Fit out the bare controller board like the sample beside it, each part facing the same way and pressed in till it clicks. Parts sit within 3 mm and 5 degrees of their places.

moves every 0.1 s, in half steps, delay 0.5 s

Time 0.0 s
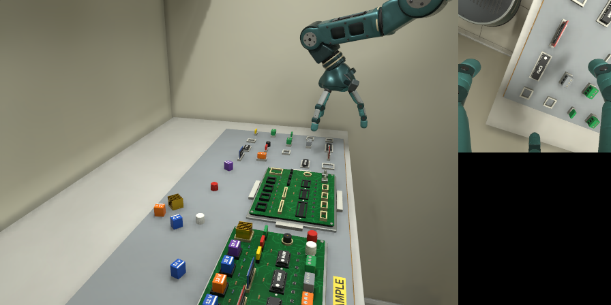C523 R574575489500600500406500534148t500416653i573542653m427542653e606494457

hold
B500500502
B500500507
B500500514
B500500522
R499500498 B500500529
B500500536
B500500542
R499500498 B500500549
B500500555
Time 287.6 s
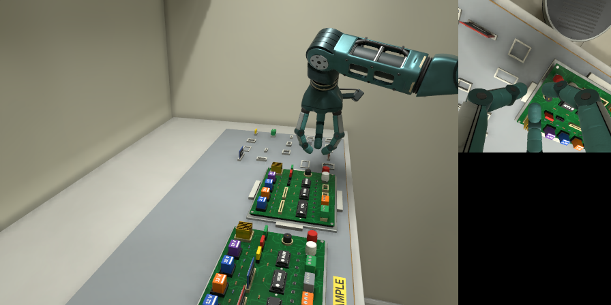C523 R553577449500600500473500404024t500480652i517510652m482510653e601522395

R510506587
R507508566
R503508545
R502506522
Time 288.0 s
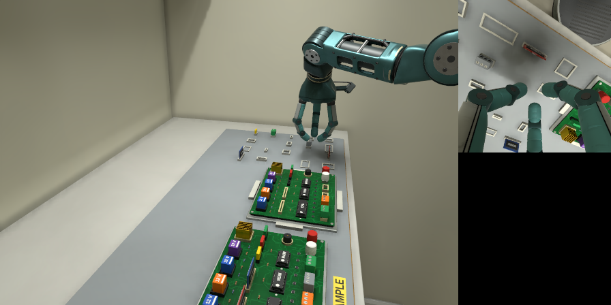C523 R556577471500600500473500404024t500480652i517510652m482510653e596517408

hold
hold
hold
hold
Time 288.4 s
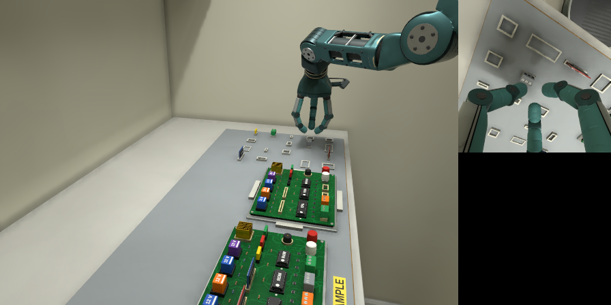C523 R558579487500600500473500404024t500480652i517510652m482510653e592511419

R502516499t500497500i503502501m498501500
R503530501m497501500
R503540501500498500500
R501536502i501501500
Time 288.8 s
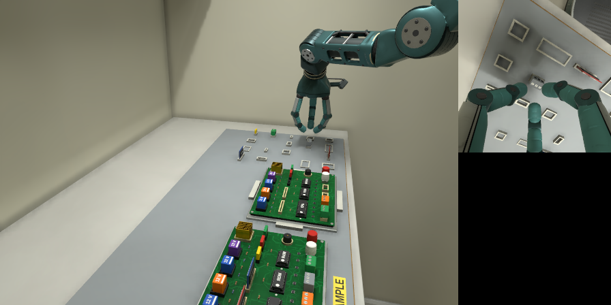C523 R558580489500600500473500404024t500480652i517510652m482510653e592511420

R500528500
R500518500
R500510500
hold
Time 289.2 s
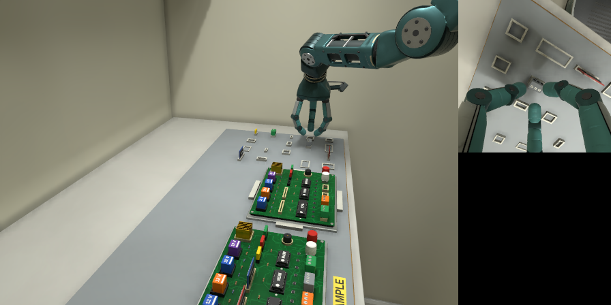C523 R558583489500600500473500404029t500477652i520511653m481511653e592510421

R500500500
hold
Rt500503500i497498500m503498500
Rt500505500i495497500m505497500
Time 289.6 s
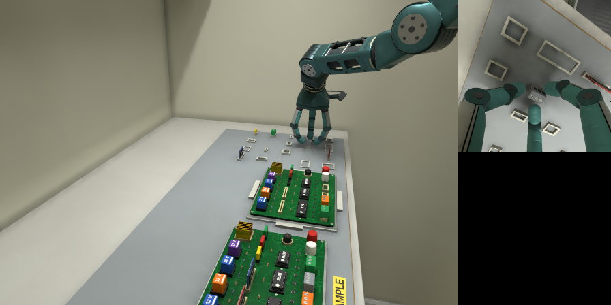C523 R558589489500600500474500403030t500477652i520512653m480512653e591509422

Rt500505500
Rt500505500i495497500m505497500
Rt500505500i495497500m505497500
Rt500505500i495497500m505497500
Rt500505500i499499499m501499499
Rt500503498i495497497m505497497
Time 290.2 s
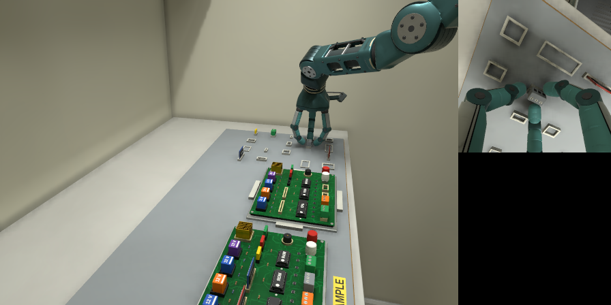C523 R558589489500600500474500403023t500480653i517510653m483510653e591509422

Rt500508496i487493493m513492493
Rt500513492i480489488m520488488
Rt500515492i478488486m522487486
Ri479488487
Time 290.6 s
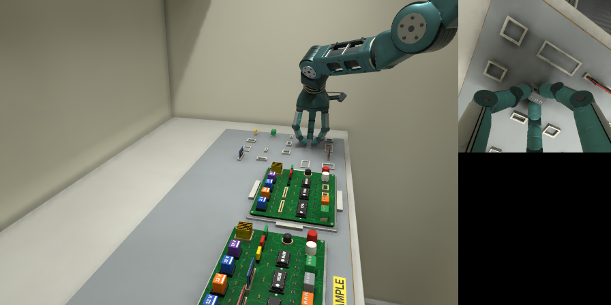C523 R558589489500600500474500403015t500485653i514508653m486508654e591509422

hold
Rt500513493
hold
R500496500
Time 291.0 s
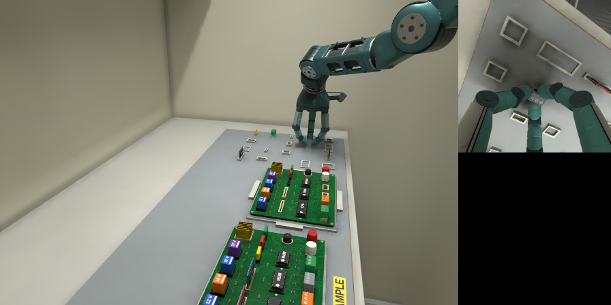C523 R558589489500600500474500403011t500488651i512507652m487507653e591509422

R500482500
R500466496
R498450478
R496444454
R493454425
R490470401
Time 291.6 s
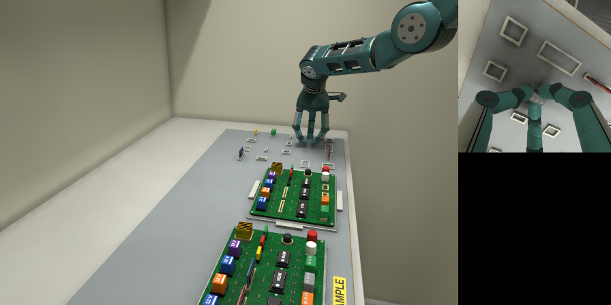C523 R558589489500600500474500403011t500488651i512507652m487507652e591509422

R489484388
R489490388
R489494388
R487496389
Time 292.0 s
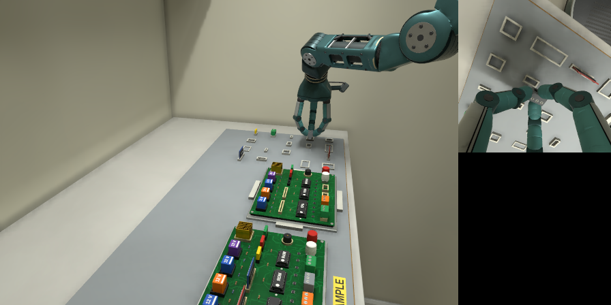C523 R558579483500600501474501403011t500488651i512507652m487507652e595515413

R489498388i479489487m522489486
R490500390i479489487m522489486
R490502390i479489487m522489486
R487504389i479489487m522489486
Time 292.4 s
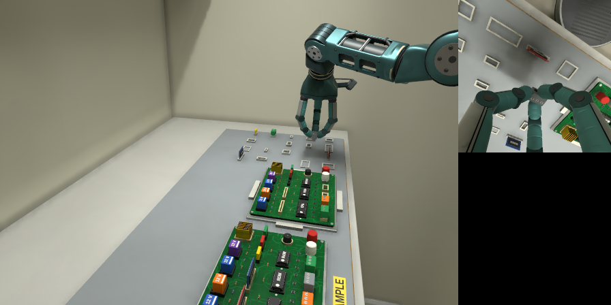C523 R555575461500600501474501403011t500488651i512507652m487507652e601522398

R487508389i479489487m522489486
R489512392i479490487m522489486
R491524407i479490487m522489486
R492534428i478490487m522489486
